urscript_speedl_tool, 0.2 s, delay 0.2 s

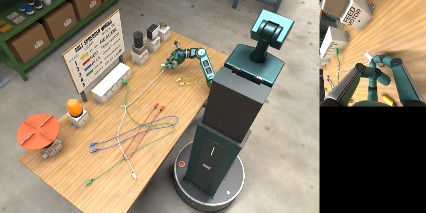R 43 1262 1199, -70 71 7, 71 71 -7, 17, tips 0 30 106, 9 5 151, -9 5 151. Base. Camera 1320, 0 83 56, 100 0 0

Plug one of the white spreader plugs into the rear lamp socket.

speedl(in_tool([0.190, -0.021, 0.033, 0.00, 0.50, 0.50]), a=5)
rq_move(252)
set_thumb([0.000, 0.000, 0.000])
set_index([0.000, 0.000, 0.000])
set_middle([0.000, 0.000, 0.000])
set_base([0.000, 0.000, 0.00])
